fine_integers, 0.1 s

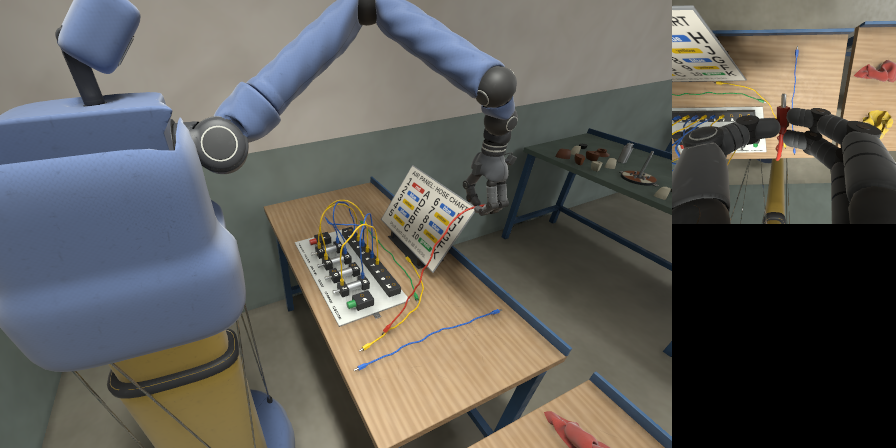R -133 -931 1309, -1 -2 -100, -100 -1 1, 5, tips 0 -16 158, 15 12 160, -15 10 161. Base. Camera -808 -278 1847, 79 -24 -57, -31 -95 -2
-13317,-93149,130944,22204,-21977,108,465,0,-1618,15822,1517,1242,16036,-1517,954,16099,0,0,0

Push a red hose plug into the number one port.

-13648,-92373,137108,22620,-21720,16,0,0,-782,15366,1517,466,15622,-1517,119,15625,-2,-6,0
